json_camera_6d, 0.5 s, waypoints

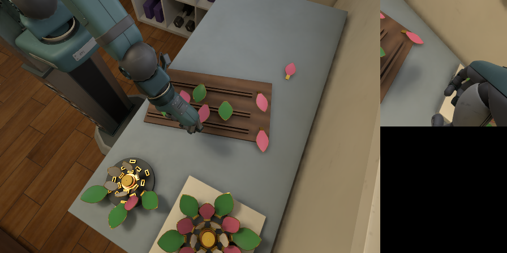R -22 -4 562, -11 39 92, 85 51 -11, 22, tips 16 20 107, 17 71 108, 6 44 74. Base. Camera 710, -4 -39 -92
{"arm": {"position": [-0.022, -0.004, 0.562], "rotation": [0.512, -0.768, 0.385, 0.852, 0.511, -0.113], "gripper": 0.022, "thumb": [0.016, 0.020, 0.107], "index": [0.017, 0.071, 0.108], "middle": [0.006, 0.044, 0.074]}, "base": [0.000, 0.000, 0.000]}

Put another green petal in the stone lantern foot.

{"arm": {"position": [0.100, -0.087, 0.618], "rotation": [0.216, -0.829, 0.516, 0.973, 0.138, -0.186], "gripper": 0.015, "thumb": [0.017, 0.027, 0.106], "index": [0.018, 0.067, 0.108], "middle": [0.006, 0.043, 0.074]}, "base": [0.000, 0.000, 0.000]}
